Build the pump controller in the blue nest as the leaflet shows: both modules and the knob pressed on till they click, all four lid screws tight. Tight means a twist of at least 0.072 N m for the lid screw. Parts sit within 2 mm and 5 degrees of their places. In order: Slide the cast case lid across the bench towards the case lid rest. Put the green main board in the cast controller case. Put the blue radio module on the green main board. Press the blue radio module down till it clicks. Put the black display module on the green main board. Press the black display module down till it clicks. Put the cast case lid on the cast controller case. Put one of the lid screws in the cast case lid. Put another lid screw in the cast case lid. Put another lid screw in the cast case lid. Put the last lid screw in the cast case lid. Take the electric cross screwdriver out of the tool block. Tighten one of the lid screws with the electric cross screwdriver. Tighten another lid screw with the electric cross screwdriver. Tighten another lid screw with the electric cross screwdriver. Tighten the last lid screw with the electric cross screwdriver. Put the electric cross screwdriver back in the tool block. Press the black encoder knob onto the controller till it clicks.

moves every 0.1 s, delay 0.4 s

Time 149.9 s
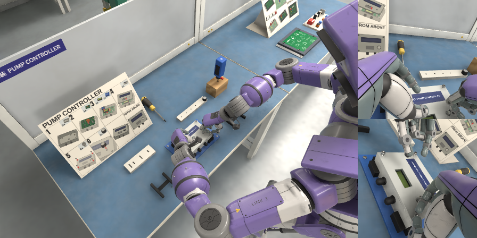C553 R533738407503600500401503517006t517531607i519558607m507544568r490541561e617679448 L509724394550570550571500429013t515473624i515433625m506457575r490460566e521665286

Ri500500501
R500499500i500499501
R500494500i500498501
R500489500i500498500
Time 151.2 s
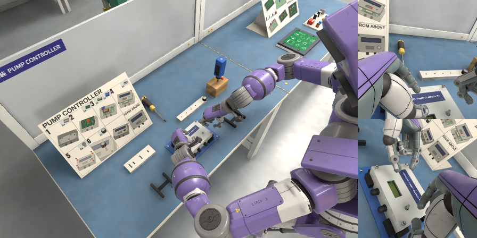C553 R534723408501600496402502519009t517530607i517564608m506543574r490540566e620674452 L509724394550570550571500429013t515473624i515433625m506457575r490460566e521665286

R523491531479514511500
R523492531479513511500
R524493533479514512500
R525493535480514513500
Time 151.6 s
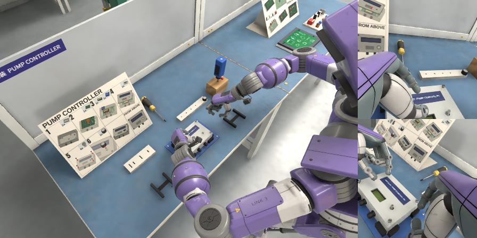C553 R542716419484594470407496537009t517530607i517564608m506543574r490540566e644671459 L509724394550570550571500429013t515473624i515433625m506457575r490460566e521665286

R526494536481514514500
R525496537482515514500
R524497536484514514500
R522499534487512514500
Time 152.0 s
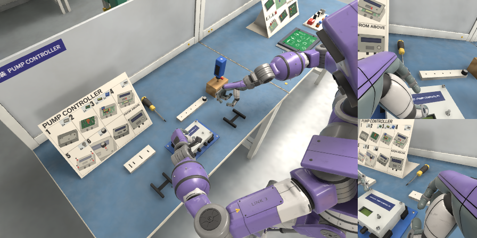C553 R551712432460576449418495557009t517530607i517564608m506543574r490540566e666666459 L509724394550570550571500429013t515473624i515433625m506457575r490460566e521665286

R519500530489511513500
R518501530490511512500
R520502535490513513500
R521502541489515515500e514527477
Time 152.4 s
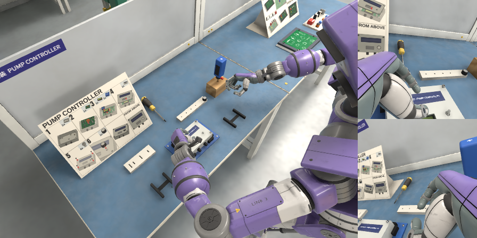C553 R561709448435551443432496574009t517530607i517564608m506543574r490540566e680663454 L509724394550570550571500429013t515473624i515433625m506457575r490460566e521665286

R515503545489515516500
R504504545491514515500
R490504543493512512500
R481504537495509508500
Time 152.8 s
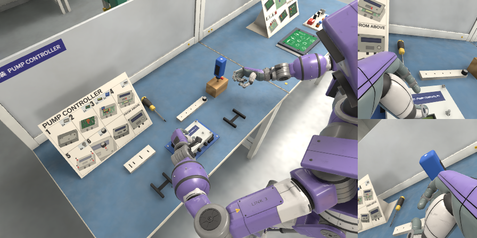C553 R569708463418528450447497585009t517530607i517564608m506543574r490540566e688671446 L509724394550570550571500429013t515473624i515433625m506457575r490460566e521665286

R478503531497507506500
R479503524499505504500
R484503516500504502500
R490501510
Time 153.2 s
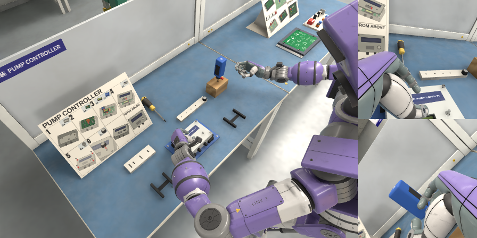C553 R569708482407505464464499593009t517530607i517564608m506543574r490540566e680682444 L509724394550570550571500429013t515473624i515433625m506457575r490460566e521665286

R495501504
hold
hold
R500500500
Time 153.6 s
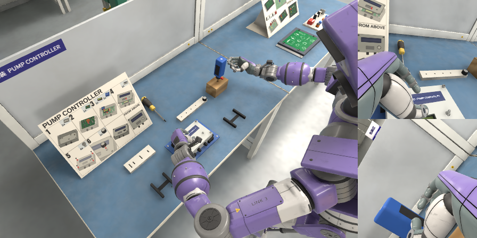C553 R561709492405499470470499595009t517530607i517564608m506543574r490540566e671686445 L509725394550570550571500429013t515473624i515433625m506457575r490460566e521665286

hold
Rt500498504i499503506m500500505r500500501
Rt500486514i498516515m499505522r499498514
Rt501473517i500530516m498527543r498510539
Rt501464511i502533508m499552544r497547553
Rt499472503i503520501m499552527r498564539
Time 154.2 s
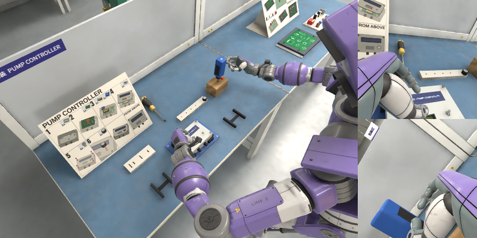C553 R560709493404500471471499596009t517530607i517565609m506543574r490540566e671687445 L509724394550570550571500429013t515473624i515433625m506457575r490460566e521665286

Rt497484499i504510499m500537508r499548516
Ri503504499m500518500r500526500
Rr500511498
hold
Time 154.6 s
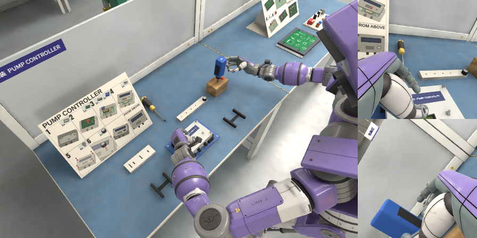C553 R560709493404500471471499596077t518498625i518600625m504579623r488566617e671687445 L509724394550570550571500429013t515473624i515433625m506457575r490460566e521665286

Rt500506502i500498501m500498500r500499499
R495500499t500512502i500492501m500492500r500492500
R489500497t500514501i500488501m500488500r500488500
R480500495499501500500i500490500m500488500r500489500
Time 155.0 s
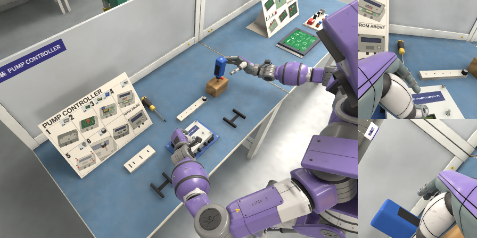C553 R560709493404500471471499596096t515488623i521604625m504606625r487606622e671687445 L509724394550570550571500429013t515473624i515433625m506457575r490460566e521665286

R474500493t500501500i500500499m499500500r500495500
R470500491t499499500i500502500m500499500
R471499491t500504500i500499500m500499500r500498500
R475499493t500514500i500492501m500494500r500498500
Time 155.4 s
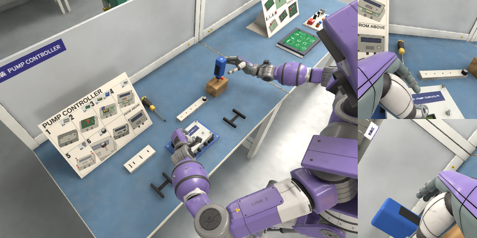C553 R557709492404500471471499596079t516501625i521594626m504596625r487596622e667689445 L509724394550570550571500429013t515473624i515433625m506457575r490460566e521665286

R481500495t501522499i500488501m500493500
R485500496t500496500i500500499m500498500
R488500497i500504499
R493500498t499485499m500502500
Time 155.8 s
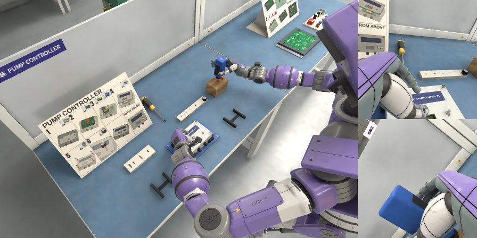C553 R544709488404499471471500596074t515504625i521592626m504593625r487592622e658693443 L509724394550570550571500429013t515473624i515433625m506457575r490460566e521665286

Rt500495499
hold
Rt500502500i500498500m500498500r500498500
Rt500506500i500495500m500495500r500495500
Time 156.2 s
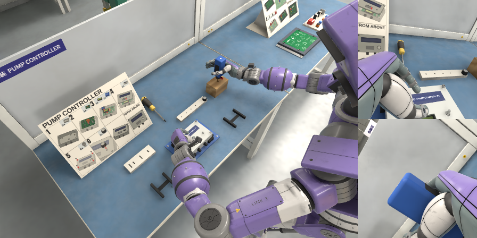C553 R538709486404499471471500596069t515505625i521590625m504590625r487591622e654695443 L509724394550570550571500429013t515473624i515433625m506457575r490460566e521665286

Rr500495500
Rt500505500i500495500m500495500r500495500
Rt500505500i500495500m500495500r500495500
Rt500505500i500495500m500495500r500495500
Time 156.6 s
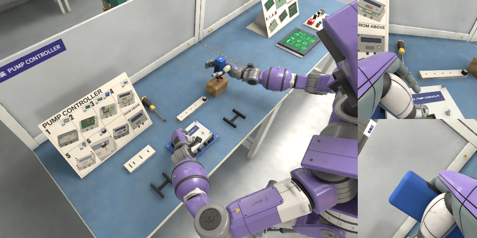C553 R538709486404500472472500596069t515505624i521588625m504589625r487589622e654695442 L509724394550570550571500429013t515473624i515433625m506457575r490460566e521665286

Rt500505500i500495500m500495500r500495500
Rt500504500i500495500m500495500r500495500
Rt500504500i500495500m500495500r500495500
Rt500504500i500495500m500495500r500495500
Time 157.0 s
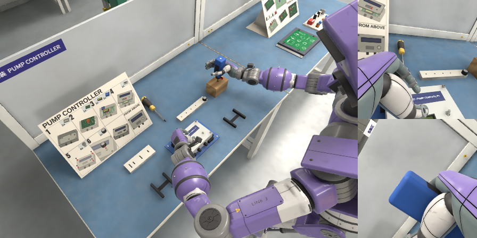C553 R538709486404500472472500596056t515511624i521582625m504582626r488583622e654695442 L509724394550570550571500429013t515473624i515433625m506457575r490460566e521665286

Rt500504500i500495500m500495500r500495500
Rt500504500i500495500m500495500r500495500
Rt500504500i500495500m500494500r500495500
Rt500504500i500495500m500494500r500495500
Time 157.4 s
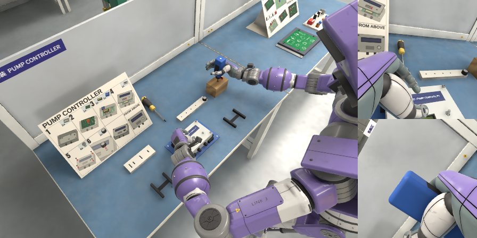C553 R538709486404500472472500596045t515516624i521576625m504576626r488576622e654695442 L509724394550570550571500429013t515473624i515433625m506457575r490460566e521665286

Rt500504500i500495500m500494500r500495500
Rt500499500i500495500m500494500r500495500
Ri500499500m500494500r500495500
Rm500494500r500495500
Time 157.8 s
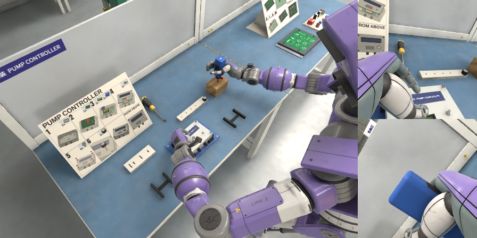C553 R538709486404500472472500596033t515521624i521569625m504569626r488570622e654695442 L509724394550570550571500429013t515473624i515433625m506457575r490460566e521665286

Rm500494500r500495500
Rm500494500r500495500
Rm500494500r500495500
Rm500494500r500495500
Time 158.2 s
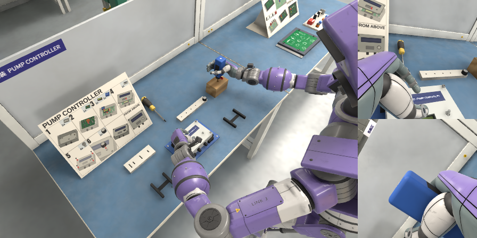C553 R538709486404500472472500596029t515520624i521566625m504561626r488564622e654695442 L509724394550570550571500429013t515473624i515433625m506457575r490460566e521665286

Rt500505499i500498499m500499499
Rt501513498i500493498m500498498
R500497500t501521495i500489497m500497497
R500492500t501521495i500489497m500495498r500496498
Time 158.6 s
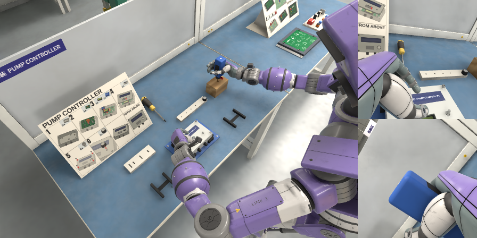C553 R538709486404500472472500596026t515519624i521567626m504554626r488558622e654695442 L509724394550570550571500429013t515473624i515433625m506457575r490460566e521665286

R500487500t501515496r501494498
R500483500i500493498m500497499r501494498
R500478500t501512497r501497499
R500472500t501513497
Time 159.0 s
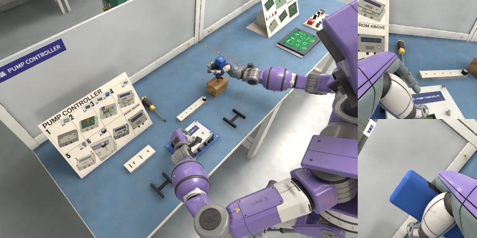C553 R538708486404500472472500596008t516532622i521559623m504550623r487555621e655695443 L509725394550570550571500429013t515473624i515433625m506457575r490460566e521665286

R500470500501500499500
R500471500
R500477500
R500485499
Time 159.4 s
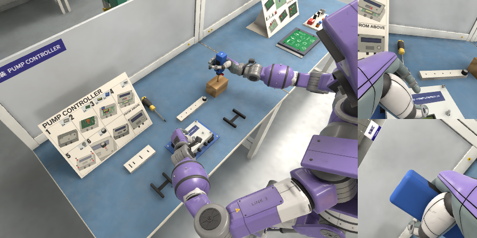C553 R538699486404499472472500596006t516532622i521557623m504547622r488552620e657693444 L509724394550570550571500429013t515473624i515433625m506457575r490460566e521665286

R500492500i499496499
hold
hold
R499499494
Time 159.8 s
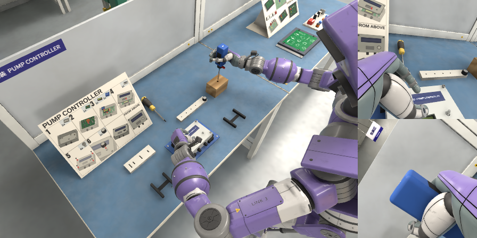C553 R538689486404500472472500596006t515531622i521557623m504547622r488552620e658691445 L509724394550570550571500429013t515473624i515433625m506457575r490460566e521665286

R498499486
R496500477500499500500
R493500468
R491500460500499500500
